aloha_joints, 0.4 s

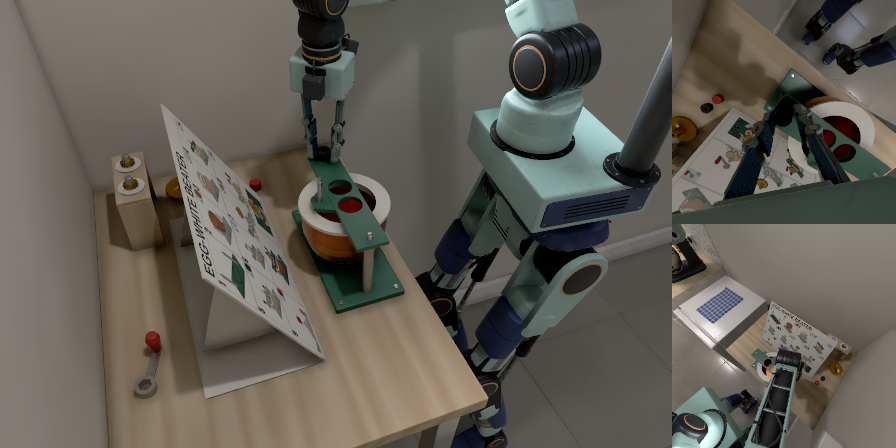R joints 77 41 82 123 -49 60 -25, 401 -84 171, 0 0 -100, -84 55 0, 32. Torso joints 423. Base. Camera 574 720 758, -17 -70 -69, -97 24 0
[1.336, 0.721, 1.423, 2.154, -0.852, 1.056, -0.440, 0.23, 0.423, 0.000, 0.000, 0.000]

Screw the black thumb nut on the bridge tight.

[1.355, 0.859, 1.515, 2.155, -0.968, 1.166, -1.001, 0.23, 0.422, 0.000, 0.000, 0.000]
